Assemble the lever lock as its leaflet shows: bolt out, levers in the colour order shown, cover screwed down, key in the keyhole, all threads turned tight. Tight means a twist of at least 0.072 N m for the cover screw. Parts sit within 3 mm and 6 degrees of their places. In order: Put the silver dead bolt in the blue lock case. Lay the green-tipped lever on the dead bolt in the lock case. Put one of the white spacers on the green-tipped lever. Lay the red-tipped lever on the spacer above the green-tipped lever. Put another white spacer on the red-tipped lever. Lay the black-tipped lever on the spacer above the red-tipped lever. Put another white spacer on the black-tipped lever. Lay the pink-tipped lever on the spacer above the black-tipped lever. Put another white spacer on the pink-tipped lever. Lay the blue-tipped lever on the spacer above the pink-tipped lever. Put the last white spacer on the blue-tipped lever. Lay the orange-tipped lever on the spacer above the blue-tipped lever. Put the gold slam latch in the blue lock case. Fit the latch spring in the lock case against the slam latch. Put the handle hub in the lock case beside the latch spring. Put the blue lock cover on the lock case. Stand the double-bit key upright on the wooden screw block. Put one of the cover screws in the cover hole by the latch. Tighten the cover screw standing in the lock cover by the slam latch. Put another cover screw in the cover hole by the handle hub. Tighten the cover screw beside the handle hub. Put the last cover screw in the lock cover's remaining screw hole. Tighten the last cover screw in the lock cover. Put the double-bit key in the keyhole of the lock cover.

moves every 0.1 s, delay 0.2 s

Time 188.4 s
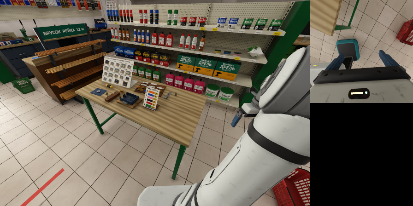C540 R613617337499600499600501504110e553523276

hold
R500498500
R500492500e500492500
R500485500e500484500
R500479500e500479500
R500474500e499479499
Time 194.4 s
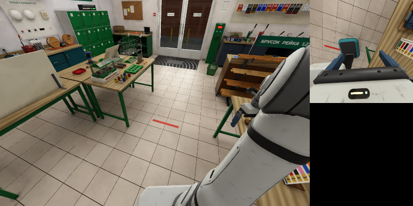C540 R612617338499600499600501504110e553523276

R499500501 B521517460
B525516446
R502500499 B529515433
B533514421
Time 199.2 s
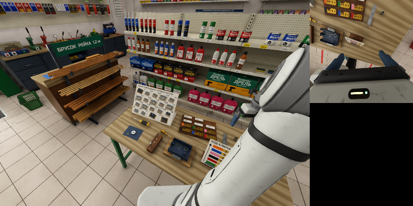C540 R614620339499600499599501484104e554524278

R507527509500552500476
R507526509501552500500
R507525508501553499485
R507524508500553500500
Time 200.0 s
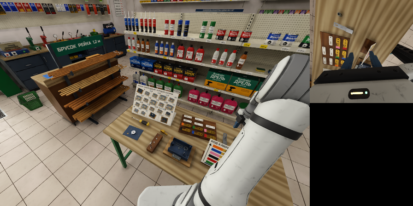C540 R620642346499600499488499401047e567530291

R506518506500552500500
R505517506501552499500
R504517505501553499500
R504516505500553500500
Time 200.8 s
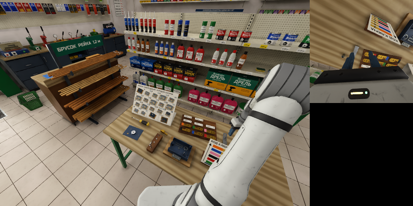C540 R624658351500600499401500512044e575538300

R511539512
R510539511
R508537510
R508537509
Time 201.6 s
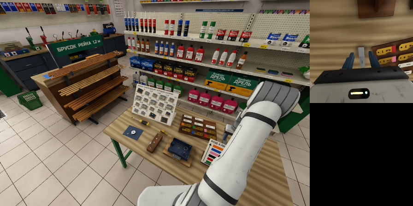C540 R632688360500600499412500548044e590559317

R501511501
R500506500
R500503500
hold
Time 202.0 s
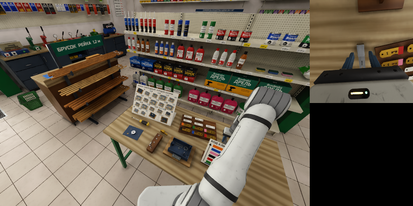C540 R634697361500600499412500548044e593565320

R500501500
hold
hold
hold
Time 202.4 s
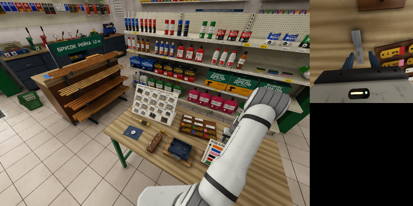C540 R634698361500600500412500548044e594565320

R497498491
R495496482500499500500
R493494476
R492494475500499500500
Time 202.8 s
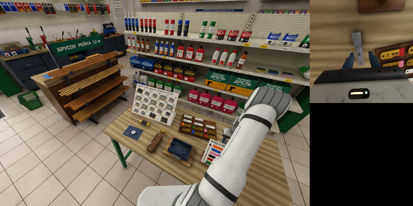C540 R633697359500600500412500548044e593565319

R493495478500498500500
R495497483
R498502491
R499506497
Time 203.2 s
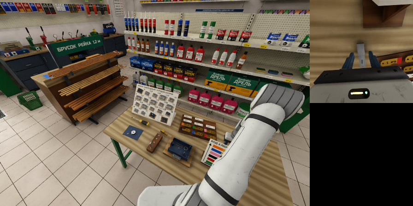C540 R630695349500600500411500546044e593559315

R500507500
R500504500
hold
hold
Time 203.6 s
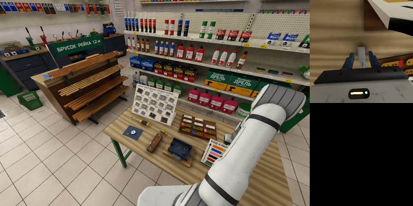C540 R629697348500600500411500546044e593559314

R500500500
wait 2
R499507497
R498515495
R498519496
R499518498
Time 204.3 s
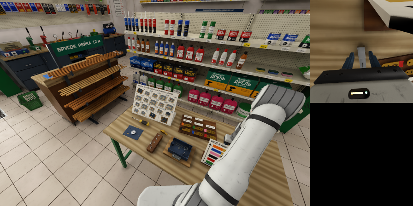C540 R629698347500600500411500546044e594560315

R500515499
R500511500
R500506500
hold
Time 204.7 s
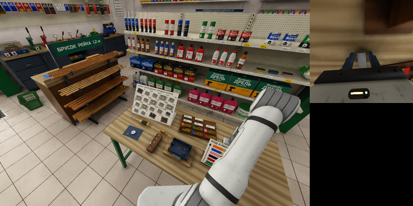C540 R629706346500600500411500546044e597565317

hold
R500500500500500500460
R500500500500500500460
R500500500500500500460
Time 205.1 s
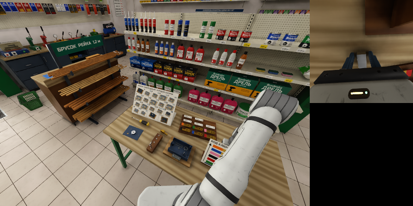C540 R629708346500600500411500546044e597566317

R500500500500500500460
R500500500500500500467
hold
hold
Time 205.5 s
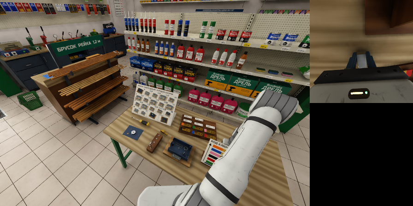C540 R629708346500600500411500546028e597566317

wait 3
R500487500
R498475501500498500500
R490470510501487500500
R481473520500474500500
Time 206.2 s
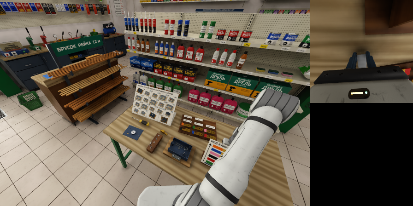C540 R628705346500600500411500545028e596565317

R472481530500461499500
R465489535500453500500
R462493536500450500500
R463493538500450500500
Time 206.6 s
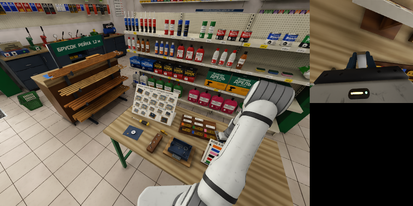C540 R619695356500600500400500502028e588558318

R463493538500449500500
R463494536501449500500
R463494532501449500500
R463493528500450500500
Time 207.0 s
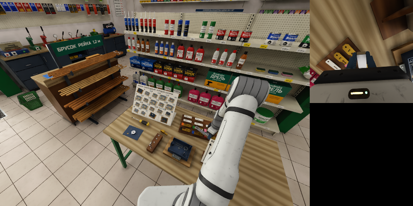C540 R603692372501600499426500432028e577557325

R462493523500450500500
R462493518500449501500
R462493511500449501500
R463494505500450500500
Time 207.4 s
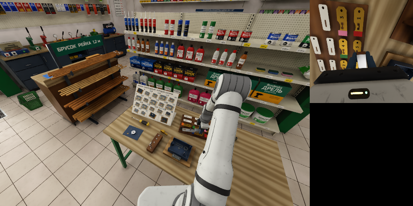C540 R587690383501600500493500400028e566557331

R462494500500450500500
R462494495500449500500
R462493489500449500500
R462493484499449500500
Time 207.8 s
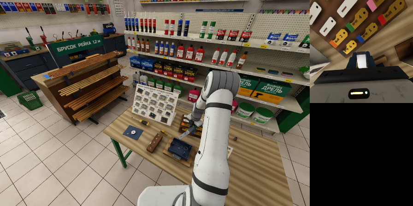C540 R571688385501600500564500423028e557554332

R462494479499449500500
R462494476499449500500
R462494474499450500500
R462494473499450500500
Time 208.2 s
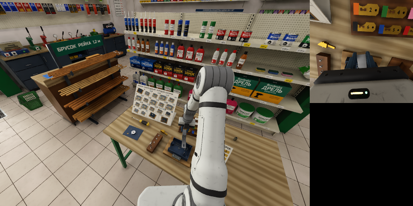C540 R554686377501600500599499489028e547549328

R462494472499449500500
R463494472499450500500
R462494473500458500500
R463495474499468500500
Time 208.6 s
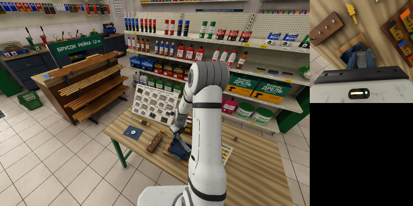C540 R538683366501600500580499560028e538543322

R472500479499482500500
R482506486
R492512494
R497514499
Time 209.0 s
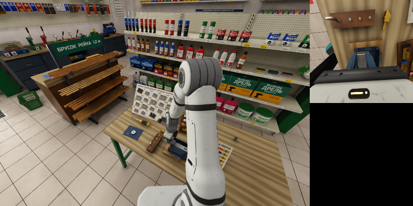C540 R525683356501600500550500586028e529539317

R500513500500500500500
R500509500
R500505499
R500502500
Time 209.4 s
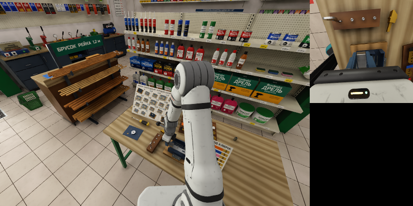C540 R523689355500600500550500586028e527543321

R501501500
hold
hold
hold
